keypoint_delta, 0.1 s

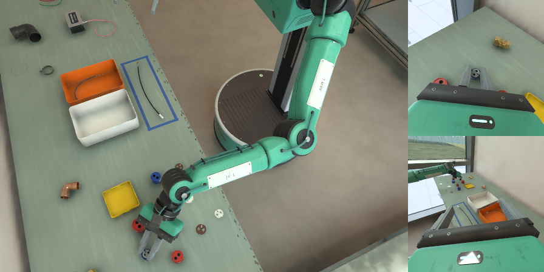R -226 670 893, -16 26 -95, -96 -26 9, 110. L -158 896 170, -42 62 -66, -85 -1 53, 21. Camera 933, 0 86 51, 100 0 0

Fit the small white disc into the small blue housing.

R500500500500500500500500500 L499503500504499497497499502
